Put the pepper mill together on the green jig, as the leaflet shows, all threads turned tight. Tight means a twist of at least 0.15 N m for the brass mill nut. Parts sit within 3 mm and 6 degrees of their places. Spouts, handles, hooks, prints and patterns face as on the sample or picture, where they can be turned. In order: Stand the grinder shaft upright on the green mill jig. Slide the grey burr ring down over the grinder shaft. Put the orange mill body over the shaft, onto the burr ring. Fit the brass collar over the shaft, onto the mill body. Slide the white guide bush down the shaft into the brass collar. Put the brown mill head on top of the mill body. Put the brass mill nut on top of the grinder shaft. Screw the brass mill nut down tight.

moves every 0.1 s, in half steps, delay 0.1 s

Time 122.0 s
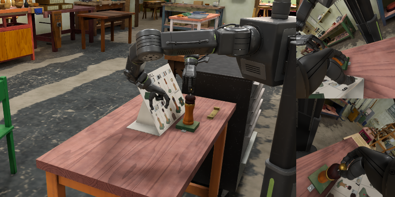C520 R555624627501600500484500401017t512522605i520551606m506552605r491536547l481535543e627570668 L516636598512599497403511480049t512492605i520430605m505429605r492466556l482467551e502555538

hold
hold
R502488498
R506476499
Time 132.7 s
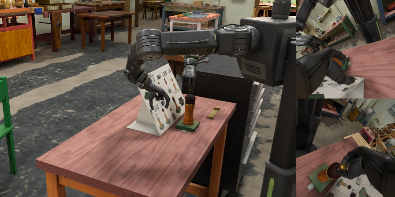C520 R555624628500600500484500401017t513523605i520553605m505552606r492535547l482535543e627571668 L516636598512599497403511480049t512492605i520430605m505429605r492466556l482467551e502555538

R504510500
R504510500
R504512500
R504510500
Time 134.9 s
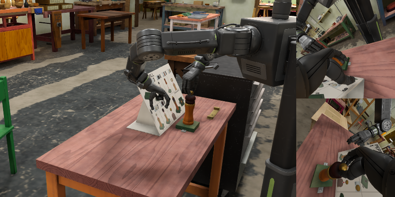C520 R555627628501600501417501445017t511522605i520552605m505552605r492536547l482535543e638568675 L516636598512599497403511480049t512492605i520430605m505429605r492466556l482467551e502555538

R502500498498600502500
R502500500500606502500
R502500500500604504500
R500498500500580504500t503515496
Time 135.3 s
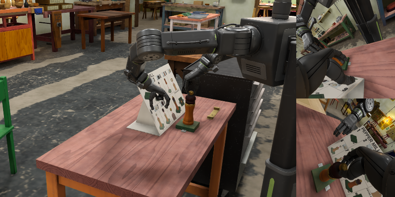C520 R555627628501600500400501495017t511522605i520552605m505552605r492536547l482535543e639574673 L516636598512599497403511480049t512492605i520430605m505429605r492466556l482467551e502555538

hold
hold
hold
R504500500
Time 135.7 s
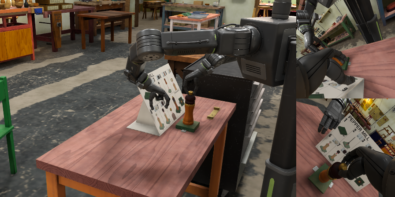C520 R554627628500600500404500528017t513522605i520552605m505551605r492536547l482535543e637580670 L516636598512599497403511480049t512492605i520430605m505429605r492466556l482467551e502555538

hold
Rt501508498i499498499m500495498
Rt499500500i500499500m500499500
Rt500499500i500501500m500501500
Rt500499500i500502500m500502500
Rt500498500i500503500m500502500
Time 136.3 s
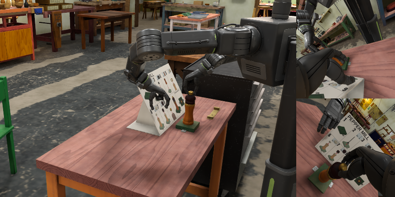C520 R554627628500600500404500529020t513520605i520553605m505553605r492536547l482535543e637580670 L516636598512599497403511480049t512492605i520430605m505429605r492466556l482467551e502555538

Rt500497500i500503500m500503500
Rt500494500i500506500m500509500r500499503l500500502
Rt500497500i500506500m500508500l500499503
Rr500498506l501498505
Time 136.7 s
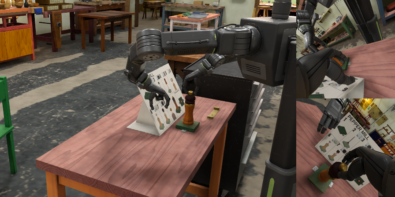C520 R555627628500600500404500529030t513516605i520558605m505559605r492536548l482535544e637580670 L516636598512599497403511480049t512492605i520430605m505429605r492466556l482467551e502555538

hold
Rt500501500r500500503l500500503
Rr500500502l500500501e494484505
Rr500500502l500500502
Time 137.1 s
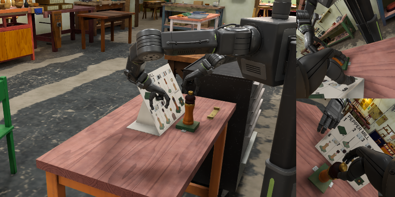C520 R555627628500600500404500529033t513516605i520562605m506562605r492534553l482533548e636580670 L516636598512599497403511480049t512492605i520430605m505429605r492466556l482467551e502555538

R504500498e490476505
Re492480505
Rr500500501
hold
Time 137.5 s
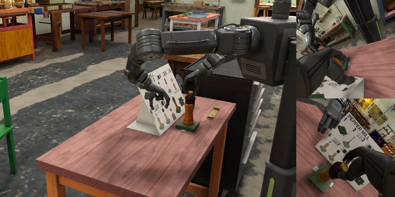C520 R555627628500600500404500529033t513517605i520562605m506562605r492534555l482533550e636577670 L516636598512599497403511480049t512492605i520430605m505429605r492466556l482467551e502555538

hold
hold
R502498500500456500500t500501500m500499500
R502498498500412500500
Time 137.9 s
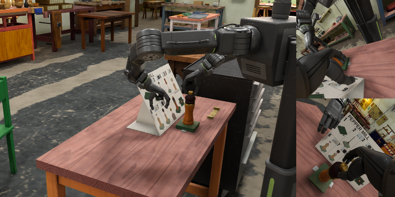C520 R555627628500600500404500528033t513517605i520562605m506562605r492534555l482533550e635576671 L516636598512599497403511480049t512492605i520430605m505429605r492466556l482467551e502555538

R502498500500380500500
R502496502500372500500
R500494504498378502500
R496492504498384504500
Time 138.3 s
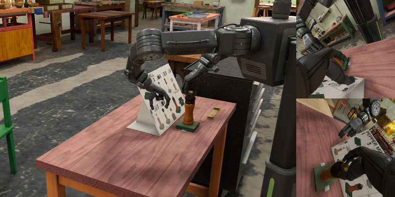C520 R555628628503600501409503459031t513517605i520562605m505561605r492534555l482533550e637565675 L516636598512599497403511480049t512492605i520430605m505429605r492466556l482467551e502555538

R496492502496382504500
R498494500496376502500
R502494498496366502500
R504494496494366503500t500504500i500498501m500497500
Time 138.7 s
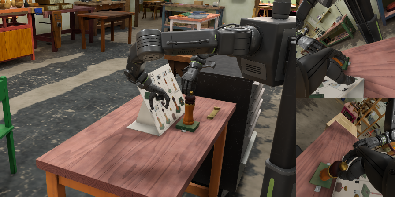C520 R554628629502600502446503416031t513517605i520562605m505561605r492534555l482533550e633565673 L516636598512599497403511480049t512492605i520430605m505429605r492466556l482467551e502555538

R503494494494398503500t500509500i500493501m500491500
R503496494496440500500t500511500i500488500m500489500
R504498496498472500500t500505499i500497499m500498499e480496486
R506498499500490500500t501508497i499498498m500498498r500500498l500500498
